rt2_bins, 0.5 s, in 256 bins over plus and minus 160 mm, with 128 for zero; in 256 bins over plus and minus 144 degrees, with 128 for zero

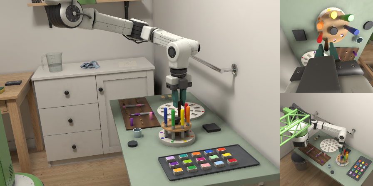R 755 -137 901, 1 0 -100, -99 -17 -1, 23. Base. Camera 402 -1222 1334, 16 93 -32, 98 -19 -5

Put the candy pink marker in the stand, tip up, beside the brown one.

0 121 152 154 131 129 134 193 128 128 128
